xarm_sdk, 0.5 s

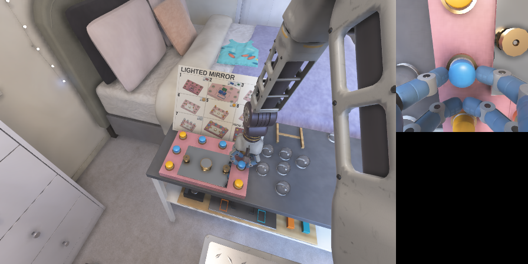R 658 145 55, 0 0 -100, 2 100 0, 27, tips 18 -21 146, 18 22 146, -18 7 142, -18 -7 142. Base. Camera 247 211 672, 62 18 -76, 28 -96 0
arm.set_servo_cartesian([657.7, 144.7, 55.3, 179.9, 0.0, 179.1])
arm.set_gripper_position(183)
arm.move_thumb(18.4, -20.9, 145.9)
arm.move_index(18.4, 22.3, 146.5)
arm.move_middle(-18.4, 7.4, 142.2)
arm.move_ring(-18.4, -7.3, 142.3)
base.move(0.0, 0.0, 0.0)

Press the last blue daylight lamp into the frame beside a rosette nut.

arm.set_servo_cartesian([657.4, 169.5, 64.5, 179.9, 0.0, 179.1])
arm.set_gripper_position(236)
arm.move_thumb(18.4, -26.3, 146.6)
arm.move_index(18.4, 25.8, 146.6)
arm.move_middle(-18.4, 24.5, 146.3)
arm.move_ring(-18.4, -24.3, 145.9)
base.move(0.0, -0.1, 0.0)
